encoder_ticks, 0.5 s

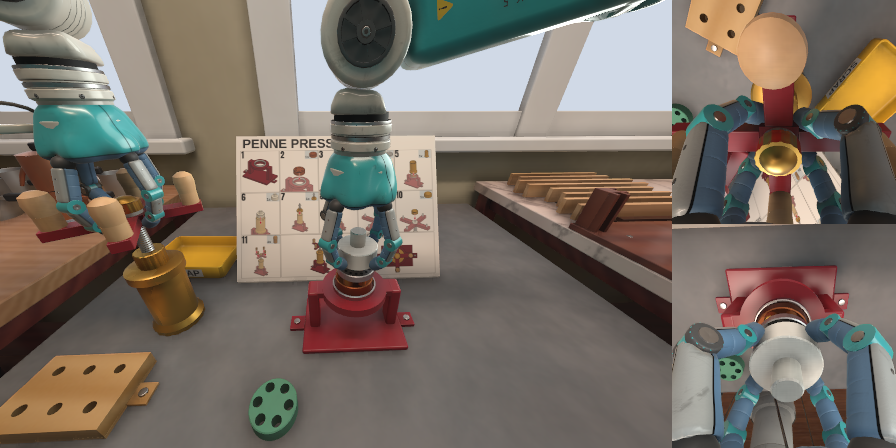R joints 90 27 -87 96 -90 76 41, 409 -26 139, 1 -1 -100, -70 -72 0, 44, tips 0 -28 123, 31 0 123, 0 29 123, -27 0 122. L joints 75 66 -72 114 -90 83 140, 423 257 181, 0 -1 -100, 22 97 -1, 29, tips 0 19 122, 23 0 122, 0 -23 122, -19 0 122. Torso joints 446. Base. Head 0 28. Camera 169 0 307, 88 0 -47, 0 -100 0
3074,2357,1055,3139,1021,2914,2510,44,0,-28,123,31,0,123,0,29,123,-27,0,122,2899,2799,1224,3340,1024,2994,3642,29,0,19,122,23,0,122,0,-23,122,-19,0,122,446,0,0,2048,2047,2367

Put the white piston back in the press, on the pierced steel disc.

3069,2351,1050,3136,1014,2909,2513,30,0,-1,109,-8,0,100,2,-9,100,8,0,101,2901,2800,1226,3341,1027,2997,3642,14,2,-8,104,-24,-5,72,5,24,72,18,-8,92,447,0,0,2048,2047,2367
